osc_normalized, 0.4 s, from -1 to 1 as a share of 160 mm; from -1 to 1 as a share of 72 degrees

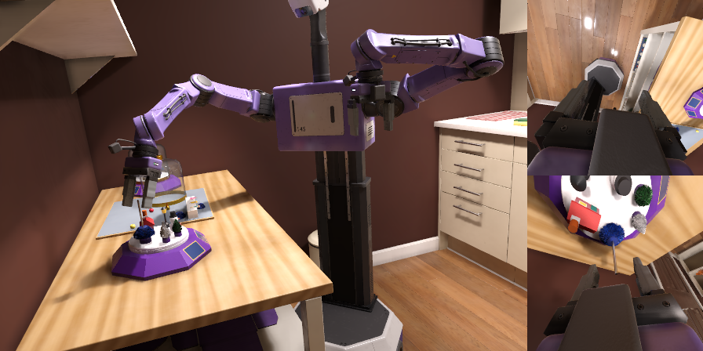R 732 -289 176, 42 0 -91, 1 100 1, 64. L 361 249 303, 0 0 -100, 71 -71 0, 94. Base. Camera 1391 497 459, -84 -49 -24, -48 87 -10

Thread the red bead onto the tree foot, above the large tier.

[-0.262, -0.148, 0.104, -0.001, 0.070, -0.020, 0.20, 0.000, 0.000, 0.000, 0.000, 0.000, 0.000, -1.00, 0.000, 0.000, 0.000]
